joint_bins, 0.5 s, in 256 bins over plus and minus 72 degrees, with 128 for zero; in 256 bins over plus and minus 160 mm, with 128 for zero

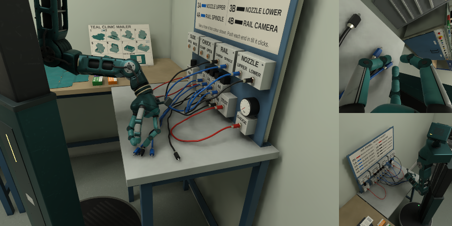R joints 60 -17 103 -30 -54 148, 68 -293 47, -68 -35 -64, -68 62 38, 24, tips 0 -20 153, 18 11 152, -18 10 153. Torso joints 828. Base. Camera -360 -697 444, 73 50 -46, 57 -82 2

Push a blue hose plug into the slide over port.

127 126 125 126 132 132 11 128 134 128 124 126 128 133 125 128 128 128 128 128
